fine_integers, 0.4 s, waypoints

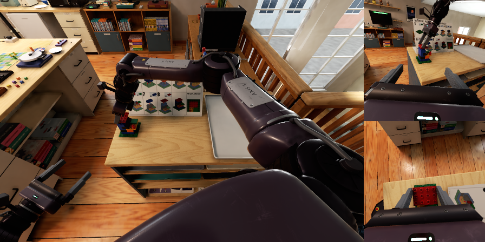R 645 -3 117, 24 39 -89, 85 -52 0, 63. L 461 200 130, 60 -78 -19, -79 -61 0, 110. Base. Head -31 51. Camera 121 -37 617, 54 -32 -78, -51 -86 0
64484,-262,11728,-24865,-13891,-6020,6271,46139,20008,12956,18561,-9081,15341,11000,0,0,0,-5337,8919

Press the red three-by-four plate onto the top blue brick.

64360,-458,11374,-24854,-14027,-5883,5285,46133,20010,12960,18571,-9094,15339,11000,-1,3,1,-5325,8919
